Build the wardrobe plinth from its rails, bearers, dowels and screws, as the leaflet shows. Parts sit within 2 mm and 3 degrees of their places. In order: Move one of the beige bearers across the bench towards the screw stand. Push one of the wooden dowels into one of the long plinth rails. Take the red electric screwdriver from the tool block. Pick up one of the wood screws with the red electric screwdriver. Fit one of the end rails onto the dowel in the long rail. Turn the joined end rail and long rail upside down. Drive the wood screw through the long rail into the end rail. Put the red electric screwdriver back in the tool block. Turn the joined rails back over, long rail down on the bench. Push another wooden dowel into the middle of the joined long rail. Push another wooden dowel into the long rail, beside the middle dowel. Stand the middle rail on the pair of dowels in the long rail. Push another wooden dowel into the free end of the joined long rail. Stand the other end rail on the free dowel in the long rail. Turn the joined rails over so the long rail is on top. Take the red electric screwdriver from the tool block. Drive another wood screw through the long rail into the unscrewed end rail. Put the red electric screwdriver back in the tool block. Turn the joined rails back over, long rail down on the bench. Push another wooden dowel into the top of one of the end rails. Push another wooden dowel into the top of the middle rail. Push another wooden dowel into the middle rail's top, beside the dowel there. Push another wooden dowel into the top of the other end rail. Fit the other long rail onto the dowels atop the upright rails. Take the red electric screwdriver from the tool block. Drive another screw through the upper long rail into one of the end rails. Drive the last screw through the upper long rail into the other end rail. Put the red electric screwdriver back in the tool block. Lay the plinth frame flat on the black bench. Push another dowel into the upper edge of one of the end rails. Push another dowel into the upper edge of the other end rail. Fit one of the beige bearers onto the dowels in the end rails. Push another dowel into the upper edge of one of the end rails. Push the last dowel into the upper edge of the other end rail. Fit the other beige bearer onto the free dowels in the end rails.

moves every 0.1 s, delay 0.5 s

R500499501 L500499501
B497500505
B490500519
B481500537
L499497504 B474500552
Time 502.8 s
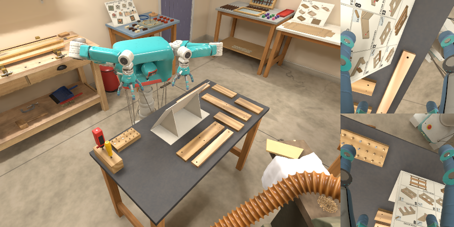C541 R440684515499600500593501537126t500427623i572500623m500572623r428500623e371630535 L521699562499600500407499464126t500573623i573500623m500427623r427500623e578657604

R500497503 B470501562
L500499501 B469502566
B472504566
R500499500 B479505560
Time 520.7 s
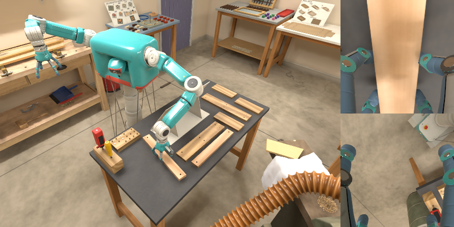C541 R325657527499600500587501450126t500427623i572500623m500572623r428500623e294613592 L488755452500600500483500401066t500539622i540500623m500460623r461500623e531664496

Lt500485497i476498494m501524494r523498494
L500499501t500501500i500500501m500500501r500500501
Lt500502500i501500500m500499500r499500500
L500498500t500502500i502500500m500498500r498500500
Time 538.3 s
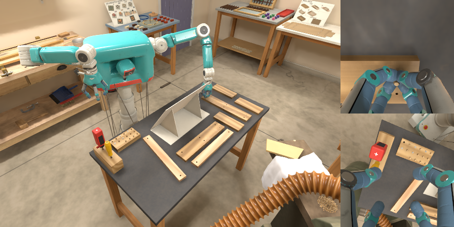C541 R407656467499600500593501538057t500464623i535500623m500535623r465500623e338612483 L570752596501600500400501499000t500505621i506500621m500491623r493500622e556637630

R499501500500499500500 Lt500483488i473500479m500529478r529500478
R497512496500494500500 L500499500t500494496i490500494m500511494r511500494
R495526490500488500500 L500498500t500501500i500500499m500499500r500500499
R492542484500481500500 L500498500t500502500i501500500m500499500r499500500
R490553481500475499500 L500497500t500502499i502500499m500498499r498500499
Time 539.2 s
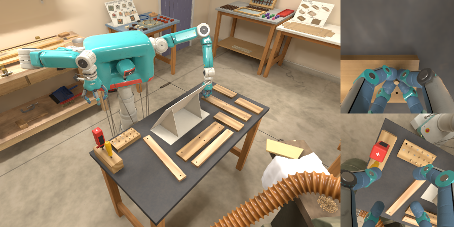C541 R406664464499600500587501549057t500464623i535500623m500535623r465500623e337615481 L570751596501600500400501499005t500507622i508500622m500489623r490500623e555636630

R497515495500492499500 L499488501t500527501i528500501m500473500r473500500
Lt500527500i529500500m500472500r472500500
R499498501499500500500 Lt500527500i529500500m500472500r472500500
Lt500525500i528500500m500473500r473500500
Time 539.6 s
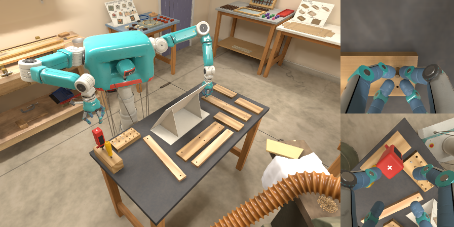C541 R401690455500600500560500580057t500464623i535500623m500535623r465500623e333631477 L571746596501600500400501499029t500521622i520500622m500479623r479500623e554632631

hold
R500499500 Li509500499r491500499
hold
hold
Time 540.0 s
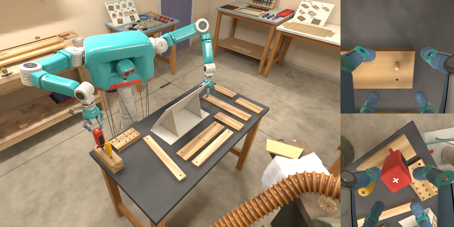C541 R401695453500600500554500584057t500464623i535500623m500535623r465500623e333633477 L570743596501600500400501499097t500556624i554500624m500446624r446500624e553629632

R500509500500499500500
R500520499
R500530499
R500535499
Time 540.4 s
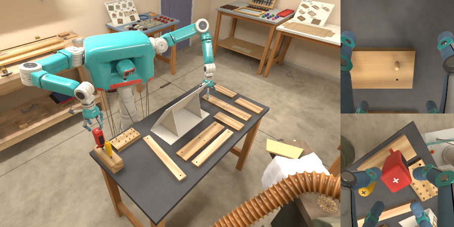C541 R401695453500600500554500584057t500464623i535500623m500535623r465500623e333633477 L570743596501600500400501499126t500572624i572500623m500428623r428500623e553629632

R500538500
R500537501
R499531501e504514498
R499523501e503509499
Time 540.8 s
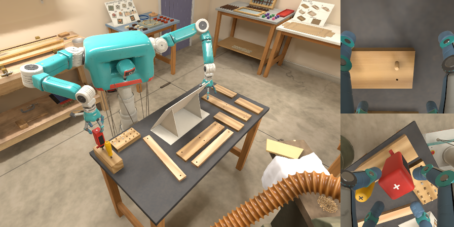C541 R401703453500600500554500584057t500464623i535500623m500535623r465500623e334637476 L570743596501600500400501499126t500572623i573500623m500428623r428500623e553629632

R500511501
R500502501
hold
hold
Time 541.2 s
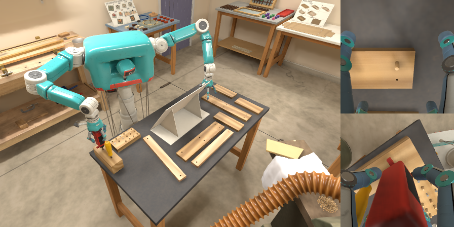C541 R401717453500600500554500584057t500464623i535500623m500535623r465500623e335644475 L570743596501600500400501499126t500572623i573500623m500428623r428500623e553629632

R499500500t500505500i495500500m500495500r505500500
hold
R500501500t500505500i495500500m500495500r505500500
Rt500505500i495500500m500495500r505500500
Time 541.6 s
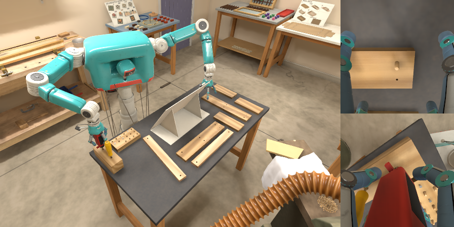C541 R401722453500600500554500584057t500464623i535500623m500535623r465500623e336646475 L570743596501600500400501499126t500572623i573500623m500428623r428500623e553630632

Rt500505500i495500500m500495500r505500500
R499502501t500505500i495500500m500495500r505500500
R499503501t500505500i495500500m500500499r505500500
Rt500501500i499500500m500499500r501500500
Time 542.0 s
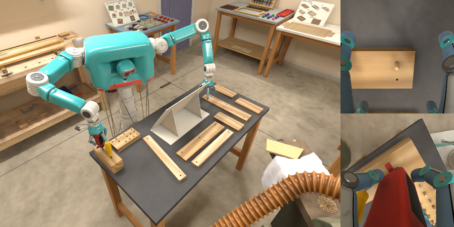C541 R401722453500600500554500584048t500469623i531500623m500531623r469500623e336646475 L570743596501600500400501499126t500572623i573500623m500428623r428500623e553630632

Rt500513494i480500491m500478491r521500491
Rt500526485i463500476m500461477r537500476
Rt500534476i455500462m500454462r546500462
Rt500533477i456500463m500455463
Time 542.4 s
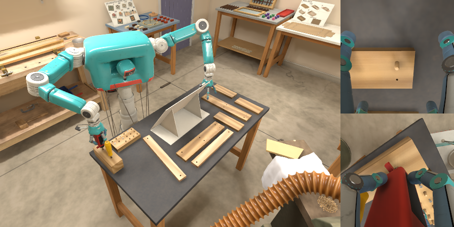C541 R401722453501600500554500584040t500474623i527500623m500528623r473500624e336646475 L571743596501600500400501499126t500572623i573500623m500428623r428500623e553630632

Ri457500464r544500463
Rt500532478r544500464
hold
hold
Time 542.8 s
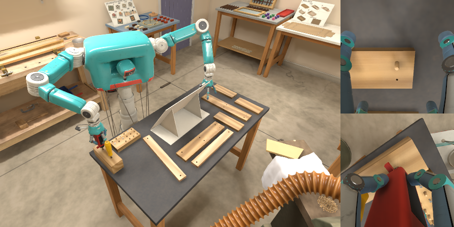C541 R401722453501600500554500584036t500477622i524500622m500526623r475500622e336646475 L570743596501600500400501499126t500572623i573500623m500428623r428500623e553630632

hold
hold
hold
hold
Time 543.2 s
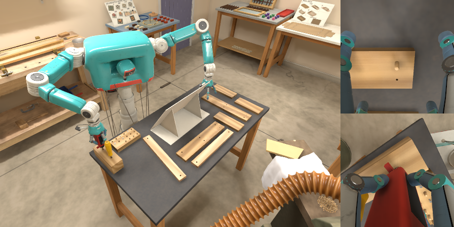C541 R401722453501600500554500584035t500477622i524500622m500526622r475500622e336646475 L570743596501600500400501499126t500572623i573500623m500428623r428500623e553630632

hold
hold
hold
R499491501
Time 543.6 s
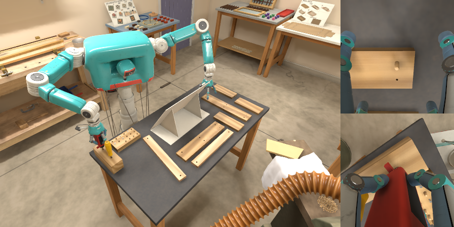C541 R401722453501600500554500584035t500477622i524500622m500526622r475500622e336646475 L570743596501600500400501499126t500572623i573500623m500428623r428500623e553630632

R499479501
R500468500
R500462500
R500458501
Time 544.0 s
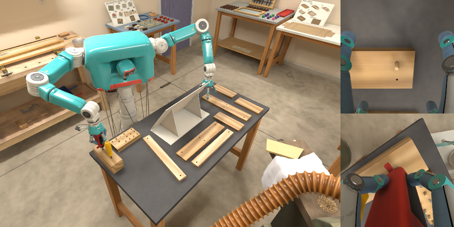C541 R401722453501600500554500584035t500477622i524500622m500526622r475500622e336646475 L571743596501600500400501499126t500572623i573500623m500428623r428500623e553630632

R502457505
R512471524
R522487545
R528498556
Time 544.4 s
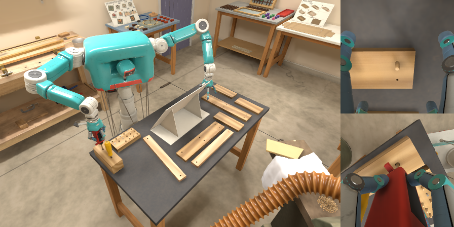C541 R401711453501600500554500584035t500477622i524500622m500526622r475500622e334641476 L570743596501600500400501499126t500572623i573500623m500428623r428500623e553630632

R528504557501500499500
R525511551e526502496
R521516543
R513520527
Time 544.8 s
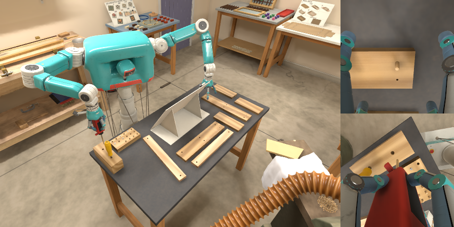C541 R404700459500600500554500584035t500477622i524500622m500526622r475500622e334635477 L570743596501600500400501499126t500572623i573500623m500428623r428500623e553630632

R505521512
R500513503
R499503501
hold
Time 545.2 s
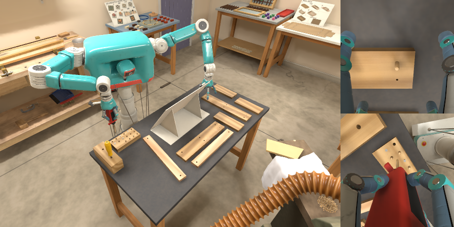C541 R417705484501600500554499584035t500477622i524500622m500526622r475500622e347636474 L570743596501600500400501499126t500572623i573500623m500428623r428500623e553630632

hold
R500500499
R501503497
R501504498501500501500
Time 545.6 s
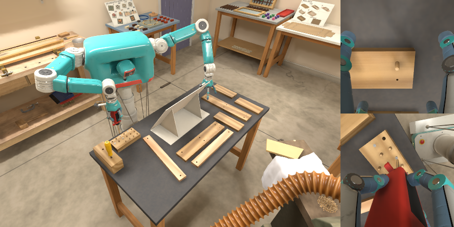C541 R418711487501600500554499584035t500477622i524500622m500526622r475500622e349640474 L570743596501600500400501499126t500572623i573500623m500428623r428500623e553630632

R500504500
R499504501
R500504501
hold
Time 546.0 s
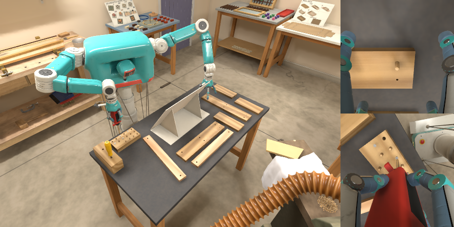C541 R419712486501600500554499584035t500477622i524500622m500526622r475500622e349641474 L570743596501600500400501499126t500572623i573500623m500428623r428500623e553630632

R499503501500500500500
hold
R499500501
R499495501
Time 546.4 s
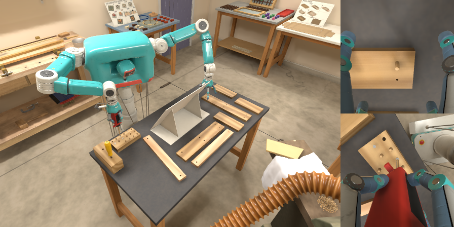C541 R419714486501600501554499584035t500477622i524500622m500526622r475500622e350642473 L570743596501600500400501499126t500572623i573500623m500428623r428500623e553630632

R499488500
R500478500i457501464r544501463
R500473501
R500476501
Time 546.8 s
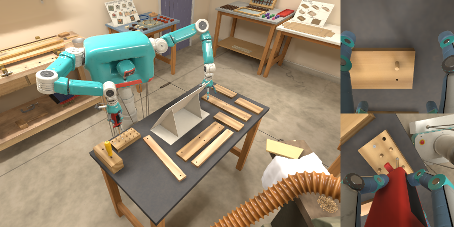C541 R419714486501600501554499584035t500477622i524500622m500526622r475500622e350642473 L570743596501600500400501499126t500572623i573500623m500428623r428500623e553630632

R500481500
R500488500
hold
hold
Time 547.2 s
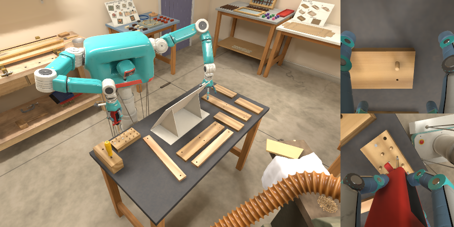C541 R419709486501600501554499584035t500477622i524500622m500526622r475500622e349640474 L570743596501600500400501499126t500572623i573500623m500428623r428500623e553630632

hold
hold
hold
L506498502500493500500
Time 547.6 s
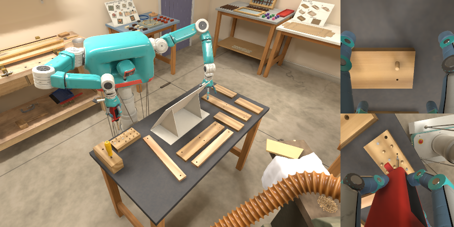C541 R419703486500600501554499584035t500477622i524500622m500526622r475500622e349636474 L571743596501600500400501499126t500572623i573500623m500428623r428500623e553630632

L513498503500484500500
L519498504500476500500
L522497505500470500500
Ri457501464m499455464r544501463 L524496505499467500500
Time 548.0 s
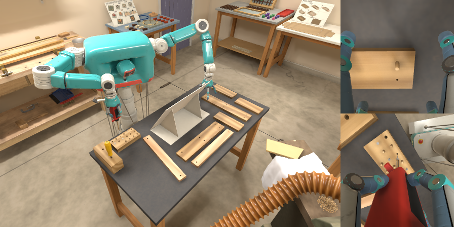C541 R419703486501600501554499584035t500477622i524500622m500526622r475500622e349636474 L570743596501600500400501499126t500572623i573500623m500428623r428500623e553630632

Ri457501464m499455464r544501463 L525497505499467500500
Ri457501464m499455464r544501463 L525497506500467500500
Ri457501464m499455464r544501463 L525497506500467500500
Ri457501464m499455464r544501463 L524497505500467499500
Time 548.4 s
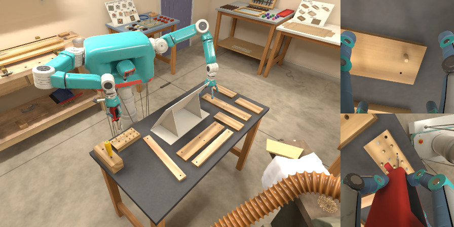C541 R419703486501600501554499584035t500477622i524500622m500526622r475500622e349636474 L578743597500600500406501466126t500572623i573500623m500428623r428500623e553631632

Ri457501464m499455464r544501463 L522497505500467500500
Ri457501464m499455464r544501463 L521496505500466500500
Ri457501464m499455464r544501463 L520496505500466500500
Ri457501464m499455464r544501463 L519497505500467500500
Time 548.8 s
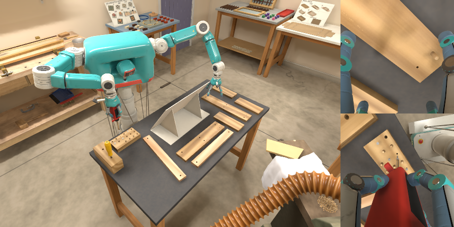C541 R419703486501600501554499584035t500477622i524500622m500526622r475500622e349636474 L588742599500600500429500429126t500572623i573500623m500428623r428500623e554633631

Ri457501464m499455464r544501463 L518497505500467499500
Ri457501464m499455464r544501463 L517497505500467499500
Ri457502464m499455464r544501463 L516497505500467500500
Rt500531479i457502464m499455464r544501463 L515497504500467500500e504506492
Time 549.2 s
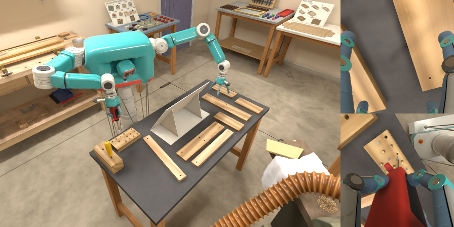C541 R419703486501600501554499584035t500477622i524500622m500526622r475500622e349636474 L598741601500600500473500404126t500572623i573500623m500428623r428500623e555636630

Ri457502464m499455464r544502463 L514497504500466500500e502504493
Ri457502464m499455464r544502463 L513496504500467500500
Ri457502464m499455464r544502463 L511498505501467500500
Ri457502464m499455464r544502463 L512496505501467500500
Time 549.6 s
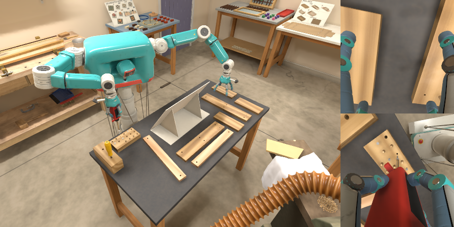C541 R419703486501600501554499584035t500477622i524500622m500526622r475500622e349636474 L606740603500600500523500403126t500572623i573500623m500428623r428500623e557640628

Ri457502464m499455464r544502463 L511497504500467500500
Ri457502464m499455464r544502463 L510497504500466499500
Ri457502464m499455464r544502463 L509497504500466500500
Ri457502464m499455464r544502463 L508496503500467500500
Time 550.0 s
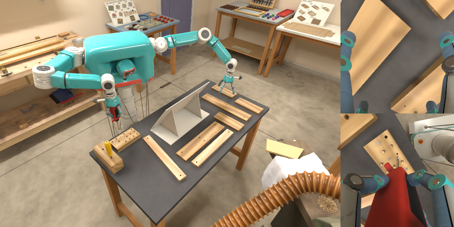C541 R419703486501600501554499584035t500477622i524500622m500526622r475500622e349635474 L613739604500600500572500431126t500572623i573500623m500428623r428500623e558643625

Ri457502464m499455464r544502463 L508496503500467500500
Ri457502464m499455464r544502463 L507497504501467500500
Ri457502464m499455464r544502463 L506497504501466500500
Ri457502464m499455464r544502463 L505497503500466500500
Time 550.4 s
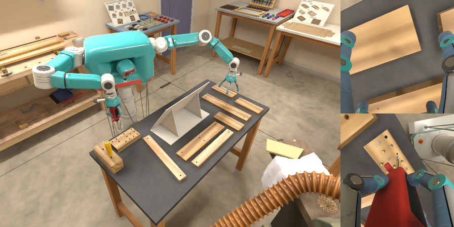C541 R419703486501600501554499584035t500477622i524500622m500526622r475500622e349635474 L617738606500600500597500475126t500572623i573500623m500428623r428500623e559646623

Ri457502464m499455464r544502463 L504497503500467500500
Ri457502464m499455464r544502463 L503497504500467500500
Ri457502464m499455464r544502463 L502497504500466499500
Ri457502464m499455464r544502463 L501497503500466500500
